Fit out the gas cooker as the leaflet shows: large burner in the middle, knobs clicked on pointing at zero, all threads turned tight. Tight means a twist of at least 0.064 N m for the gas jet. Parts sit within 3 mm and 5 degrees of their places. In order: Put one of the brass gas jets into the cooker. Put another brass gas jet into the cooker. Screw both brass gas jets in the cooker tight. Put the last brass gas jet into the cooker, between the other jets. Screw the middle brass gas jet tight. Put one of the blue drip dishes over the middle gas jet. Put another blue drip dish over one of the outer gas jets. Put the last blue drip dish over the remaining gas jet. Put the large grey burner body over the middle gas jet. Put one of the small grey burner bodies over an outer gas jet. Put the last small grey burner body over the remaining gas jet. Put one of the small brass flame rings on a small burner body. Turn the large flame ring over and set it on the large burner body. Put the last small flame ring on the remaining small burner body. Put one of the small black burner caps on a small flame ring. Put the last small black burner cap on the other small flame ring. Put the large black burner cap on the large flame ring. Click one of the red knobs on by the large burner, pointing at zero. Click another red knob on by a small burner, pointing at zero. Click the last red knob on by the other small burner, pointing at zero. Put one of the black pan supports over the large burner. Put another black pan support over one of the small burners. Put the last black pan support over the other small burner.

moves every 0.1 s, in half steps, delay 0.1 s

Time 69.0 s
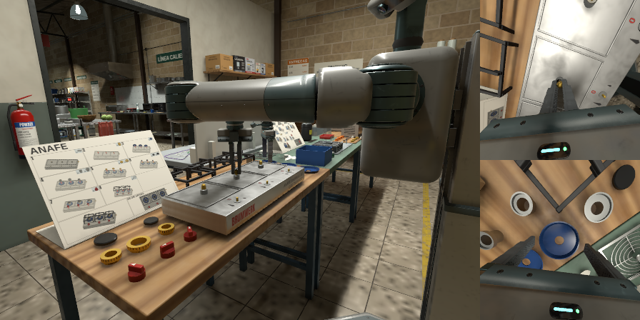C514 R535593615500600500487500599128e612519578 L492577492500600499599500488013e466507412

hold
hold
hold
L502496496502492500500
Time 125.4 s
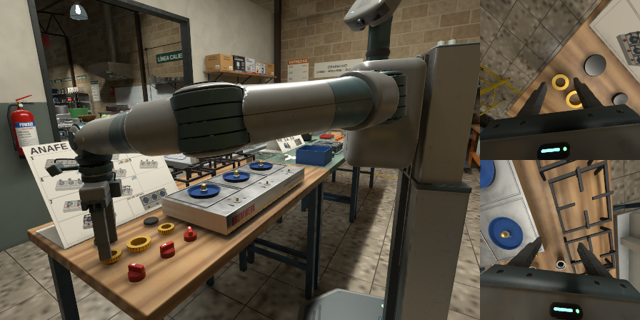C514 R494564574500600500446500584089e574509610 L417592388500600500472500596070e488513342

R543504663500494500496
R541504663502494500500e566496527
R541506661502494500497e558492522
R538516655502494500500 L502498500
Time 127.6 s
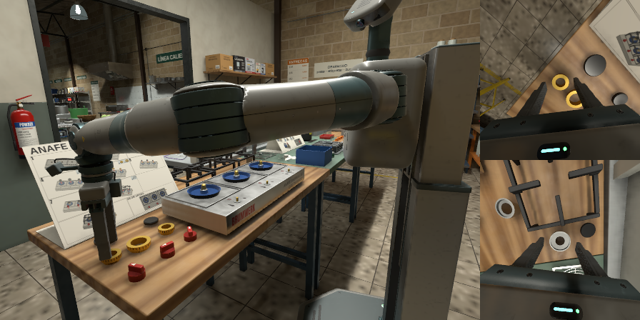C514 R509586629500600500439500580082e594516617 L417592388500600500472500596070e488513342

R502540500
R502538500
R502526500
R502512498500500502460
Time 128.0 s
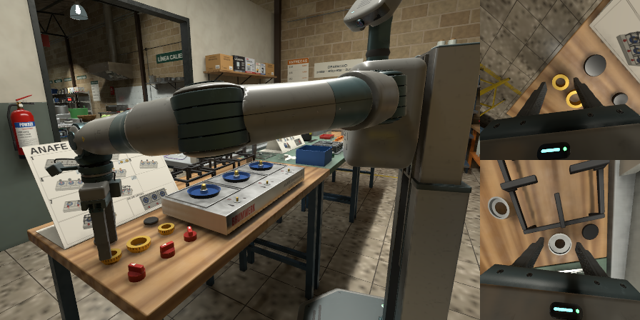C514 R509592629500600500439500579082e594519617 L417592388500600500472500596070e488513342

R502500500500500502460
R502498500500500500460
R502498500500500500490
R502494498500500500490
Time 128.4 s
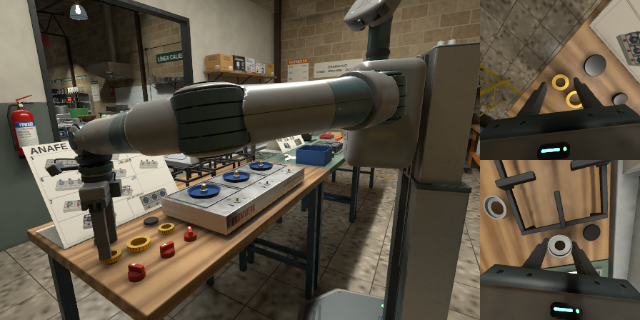C514 R509593629500600500439500579058e594519617 L417592388500600500472500596070e488513342

R502470498500500500490
R502440498
R502406496
R501386490
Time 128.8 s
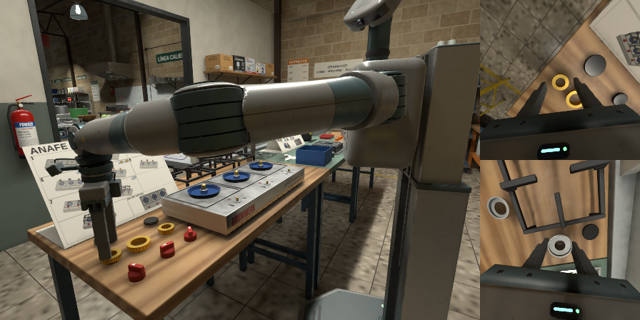C514 R509588629500600500439500579058e594516617 L417592388500600500472500596070e488513342

R497380466
R495386436
R492408400e478464496
R490432372e473474492
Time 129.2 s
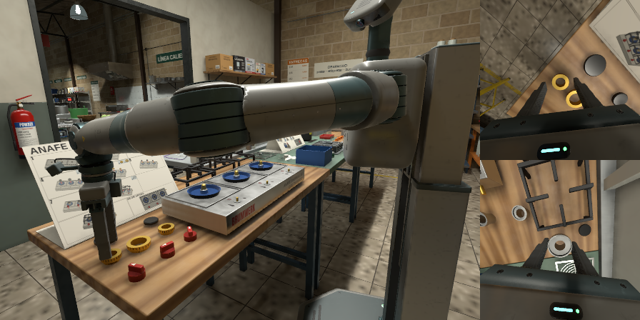C514 R508568622500600500439500580058e593509617 L417592388500600500472500596070e488513342

R488458352e459482487
R488474342
R487482338
R487486337
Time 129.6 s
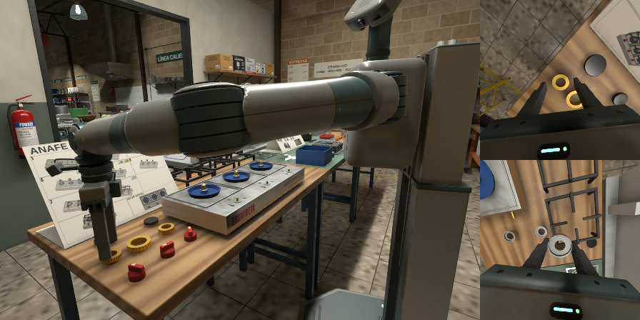C514 R505560597500600501439499580058e586506615 L417592388500600500472500596070e488513342

R487486337
R487488335
R487488335e406490453
R487488337
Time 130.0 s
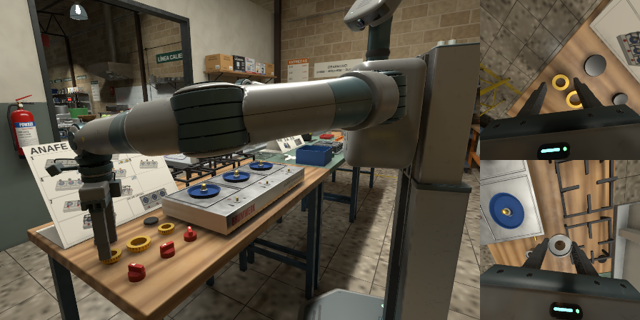C514 R502558569500600500439500580058e572506609 L417592388500600500472500596070e488513342

R487486338
R489488338
R487486338
R487486338e397488412
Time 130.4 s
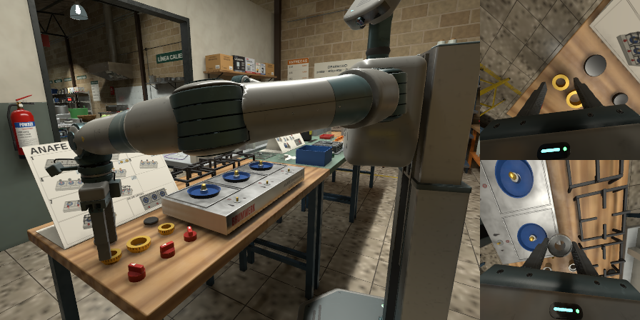C514 R498556540500600500439500580058e554504598 L417592387500600500472500596070e488512342

R487486338e400482404
R489486340
R490486344
R489488356
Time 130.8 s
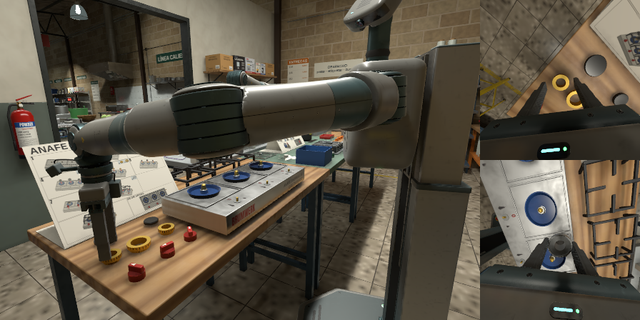C514 R495554512500600500439500580058e536500581 L417592387500600500472500596070e488513342

R493504390
R496516426
R499518466
R501510488
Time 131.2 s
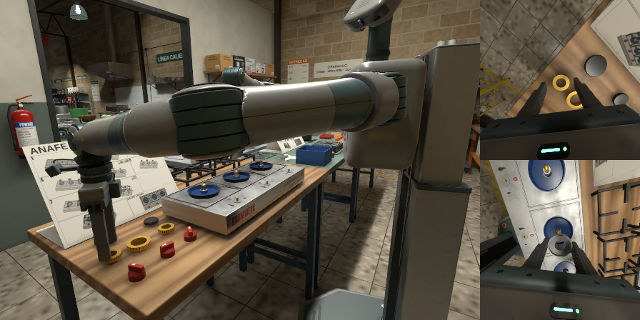C514 R493555493500600500439500580058e528500569 L417592387500600500472500596070e488513342

hold
hold
hold
hold
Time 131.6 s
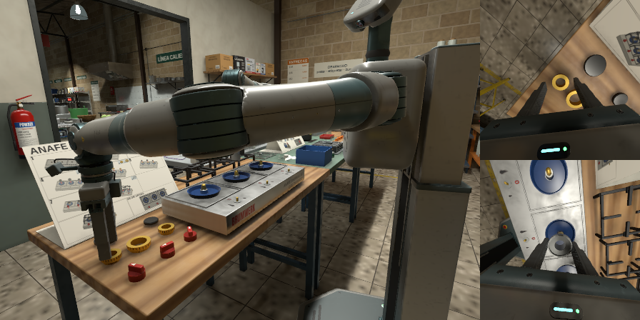C514 R493556492500600500439500580058e528501569 L417592388500600500472500596070e488513342

hold
R504498504
hold
hold
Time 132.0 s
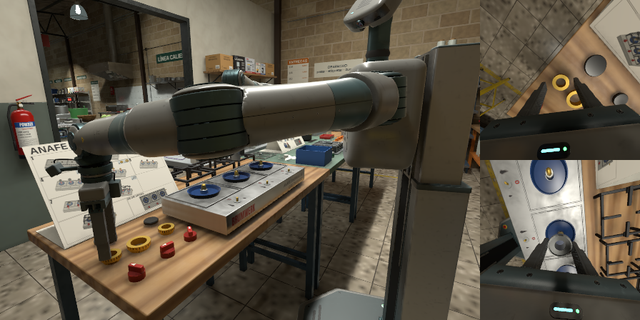C514 R493556492500600500439500579058e528501569 L417592387500600500472500596070e488513342

hold
R502518502
R502540502
R502560502
R502564502
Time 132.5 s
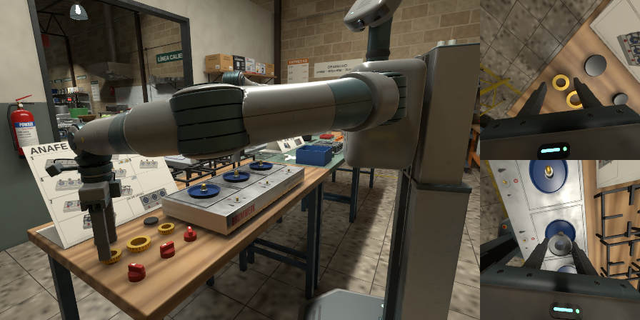C514 R493560493500600500439500579058e528505569 L417592387500600500472500596070e488513342

R502556502
R502544502
R502532502
R502526502
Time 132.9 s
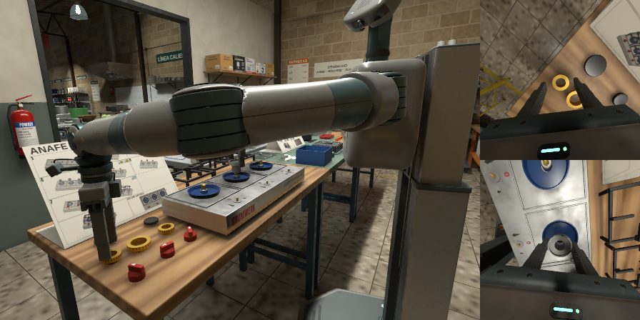C514 R493570493500600500439500579058e528509570 L417592387500600500472500596070e488513342

R504524502
R504520502
R502512500
R502504500
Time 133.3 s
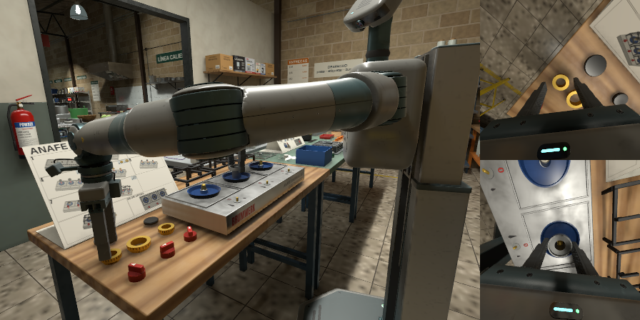C514 R493575493500600500439500579058e528513570 L417592387500600500472500596070e488513342

hold
hold
R504498502500500500520
hold
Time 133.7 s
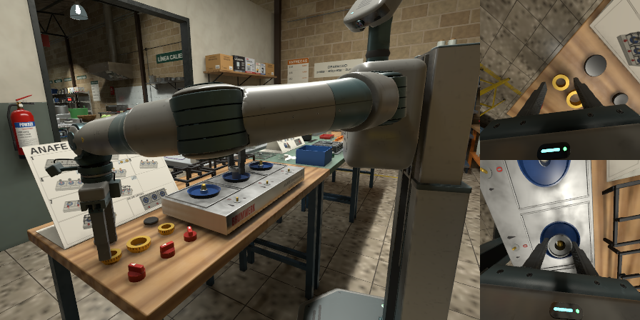C514 R493575493500600500439500579060e528513570 L417592387500600500472500596070e488513342

hold
hold
R502494502
R502470504
R507442509
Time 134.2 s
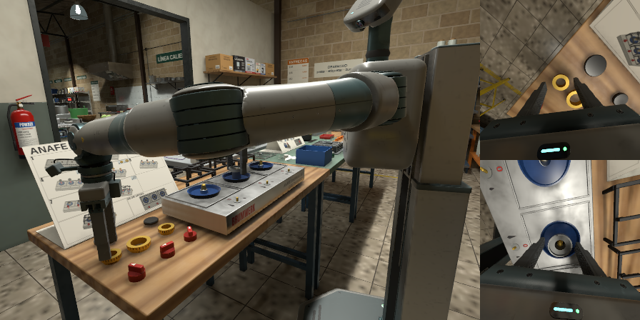C514 R493575493500600500439500579078e528513570 L417592387500600500472500596070e488513342

R523418534
R543414567500500500497
R564440601 L502496502
R580474624
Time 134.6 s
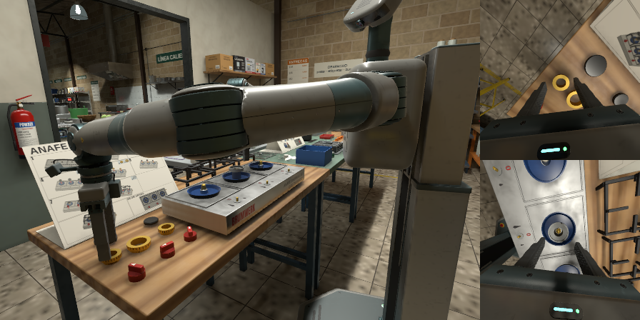C514 R499561502500600500439500579075e534505579 L417592387500600500472500596070e488513342

R589506637
R591522641500500500497e622518619
R592530643e635518616
R594532643
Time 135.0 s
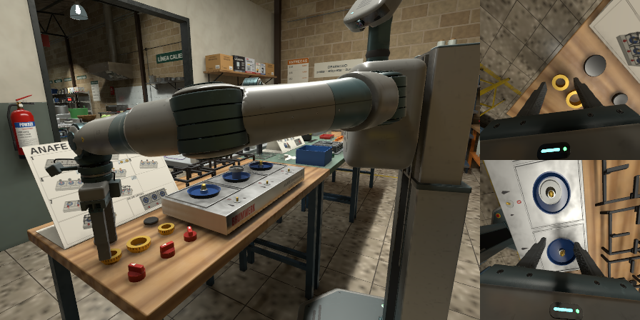C514 R514563526499600499439500579072e556507600 L416592388500600500472500596070e488513342

R594534643
R594534643502500498497
R592534643
R589536639
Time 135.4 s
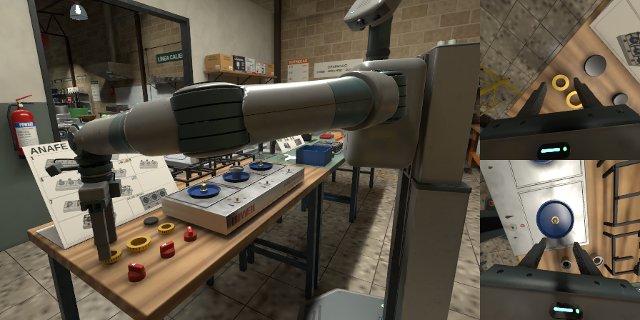C514 R531569550499600500439500579069e586511615 L417592388500600500472500596070e488513342

R582548626
R571564607e640510525
R548572570
R525568538
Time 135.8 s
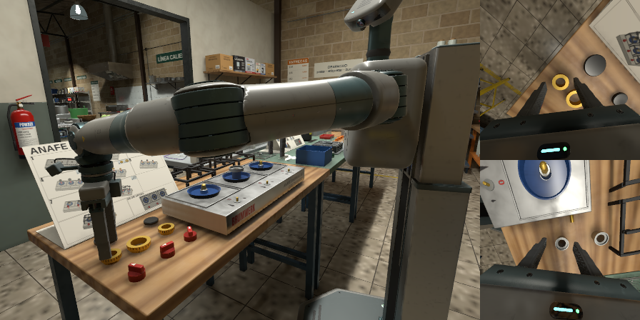C514 R544579570500600500439500579069e613513620 L417592388500600500472500596070e488513342

R509546511
R502522504
hold
hold
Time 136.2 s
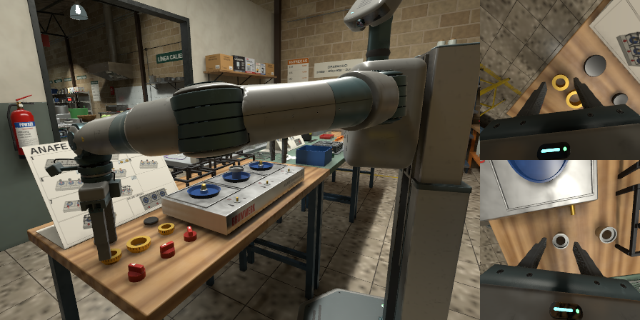C514 R545585571500600500439500579069e615515620 L416592388500600500472500596070e488513342

hold
hold
hold
R500500496
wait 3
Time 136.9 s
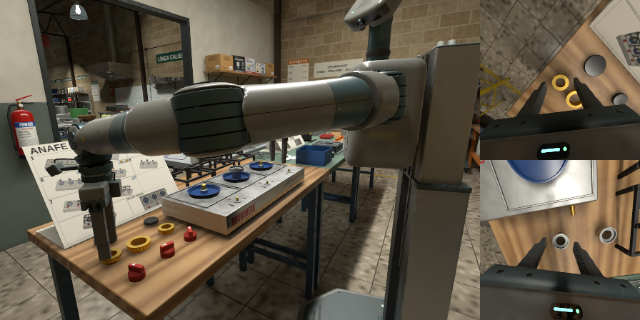C514 R545586571500600500439500579069e614515620 L417592388500600500472500596070e488513342

R502498500
hold
R502500500
R500514502
R500530502
R500540502
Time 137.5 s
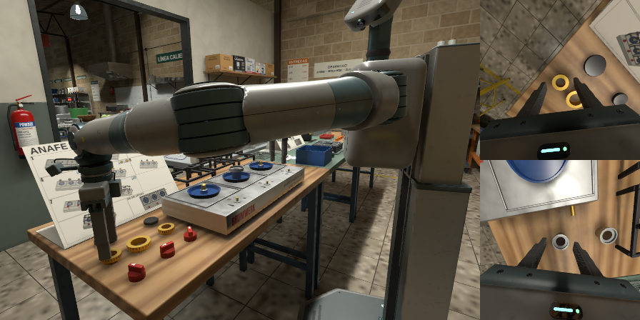C514 R544588571500600500439500579069e614516620 L417592388500600500472500596070e488513342

R502538502
R502526502
R502512502500500500460
R502502500500500500460
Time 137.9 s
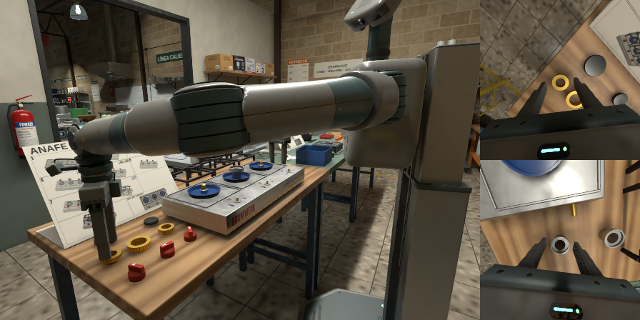C514 R544593571500600500439500579069e614518620 L416592388500600500472500596070e488513342

R502498500500500500460
R502498500500500500490
R502494500500500500490
R500470498500502500490
R495438492
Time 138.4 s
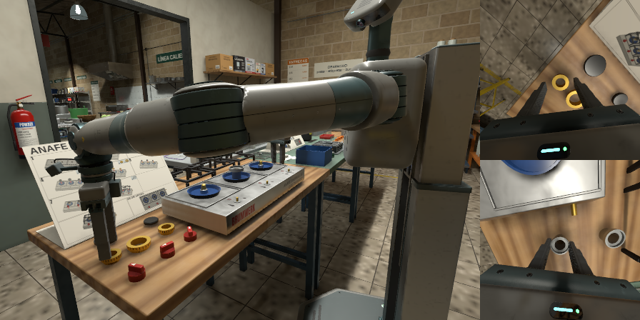C514 R545593571500600500439500579045e614517620 L417592388500600500472500596070e488513342

R486406473
R474388452
R458386427e399462488
R446392406e368458476
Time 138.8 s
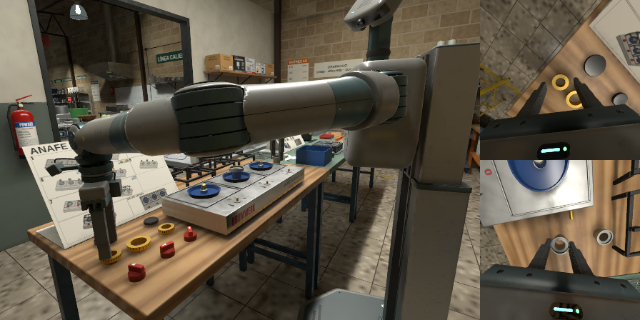C514 R541577566500600500440500580045e605513619 L417592388500600500472500596070e488513342

R435406387500498500500e342460460
R430416375e335460445 Le498502504
R428426371e338460434
R432442379e354464427 Le498496504
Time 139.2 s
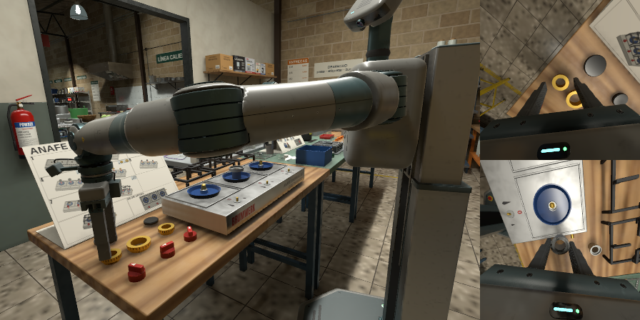C514 R529561547500600500439500579045e577505612 L416592388500600500472500596070e488513342

R451480410
R470514444
R488526475
hold
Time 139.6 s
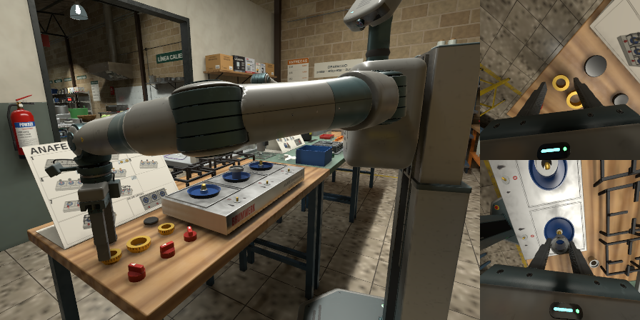C514 R520558532500600501439500579045e562504604 L416592387500600500472500596070e488512342

R502504500
hold
hold
hold
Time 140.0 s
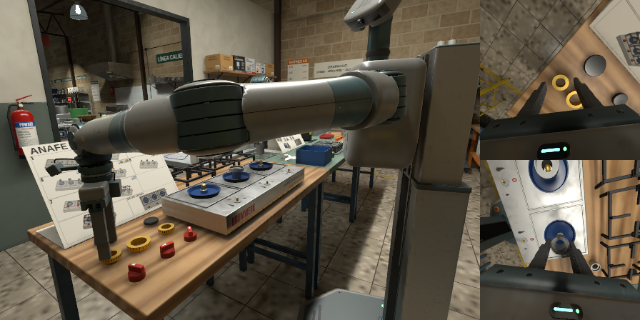C514 R519559532500600500439500579045e562504604 L416592387500600500472500596070e488512342

hold
hold
R502500504
hold
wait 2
